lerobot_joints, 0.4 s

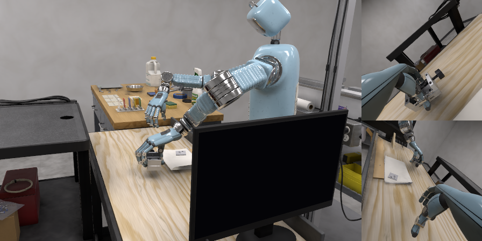R joints 62 24 -37 49 89 -80 -66, 575 -16 95, -7 -14 -99, 0 99 -14, 81, tips 16 40 127, 25 137 127, 6 138 127, -11 139 122, -28 141 106. L joints 19 88 -56 131 9 -71 111, 395 388 58, 0 0 -100, -83 -56 1, 52, tips 16 -52 129, 24 -120 128, 7 -120 127, -11 -120 122, -28 -120 106. Torso joints 485. Camera -169 1415 562, 39 -88 -27, -91 -41 3
{"right_j1.pos": 62.1, "right_j2.pos": 24.5, "right_j3.pos": -36.6, "right_j4.pos": 49.4, "right_j5.pos": 88.9, "right_j6.pos": -79.7, "right_j7.pos": -66.1, "right_grip.pos": 75, "right_thumb_x.pos": 16.3, "right_thumb_y.pos": 39.7, "right_thumb_z.pos": 127.3, "right_index_x.pos": 24.9, "right_index_y.pos": 137.4, "right_index_z.pos": 127.4, "right_middle_x.pos": 6.0, "right_middle_y.pos": 137.7, "right_middle_z.pos": 127.3, "right_ring_x.pos": -11.2, "right_ring_y.pos": 138.8, "right_ring_z.pos": 122.3, "right_little_x.pos": -27.6, "right_little_y.pos": 141.2, "right_little_z.pos": 106.5, "left_j1.pos": 18.8, "left_j2.pos": 88.3, "left_j3.pos": -55.8, "left_j4.pos": 131.3, "left_j5.pos": 8.8, "left_j6.pos": -71.1, "left_j7.pos": 111.3, "left_grip.pos": 48, "left_thumb_x.pos": 16.1, "left_thumb_y.pos": -52.0, "left_thumb_z.pos": 128.9, "left_index_x.pos": 24.3, "left_index_y.pos": -119.7, "left_index_z.pos": 127.7, "left_middle_x.pos": 6.8, "left_middle_y.pos": -120.4, "left_middle_z.pos": 127.3, "left_ring_x.pos": -11.0, "left_ring_y.pos": -120.1, "left_ring_z.pos": 122.5, "left_little_x.pos": -27.7, "left_little_y.pos": -119.5, "left_little_z.pos": 106.1, "t1.pos": 484.9}

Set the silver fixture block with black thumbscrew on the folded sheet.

{"right_j1.pos": 62.1, "right_j2.pos": 24.5, "right_j3.pos": -36.6, "right_j4.pos": 49.4, "right_j5.pos": 89.0, "right_j6.pos": -79.7, "right_j7.pos": -66.1, "right_grip.pos": 75, "right_thumb_x.pos": 16.2, "right_thumb_y.pos": 40.0, "right_thumb_z.pos": 127.0, "right_index_x.pos": 24.9, "right_index_y.pos": 137.3, "right_index_z.pos": 127.5, "right_middle_x.pos": 5.9, "right_middle_y.pos": 138.0, "right_middle_z.pos": 127.3, "right_ring_x.pos": -11.3, "right_ring_y.pos": 138.8, "right_ring_z.pos": 122.4, "right_little_x.pos": -27.7, "right_little_y.pos": 142.1, "right_little_z.pos": 106.0, "left_j1.pos": 21.7, "left_j2.pos": 74.2, "left_j3.pos": -58.9, "left_j4.pos": 138.6, "left_j5.pos": 4.4, "left_j6.pos": -91.8, "left_j7.pos": 109.6, "left_grip.pos": 34, "left_thumb_x.pos": 16.1, "left_thumb_y.pos": -63.5, "left_thumb_z.pos": 128.5, "left_index_x.pos": 24.4, "left_index_y.pos": -109.3, "left_index_z.pos": 126.2, "left_middle_x.pos": 6.6, "left_middle_y.pos": -115.6, "left_middle_z.pos": 126.2, "left_ring_x.pos": -10.9, "left_ring_y.pos": -116.7, "left_ring_z.pos": 122.2, "left_little_x.pos": -27.7, "left_little_y.pos": -118.5, "left_little_z.pos": 106.2, "t1.pos": 485.1}
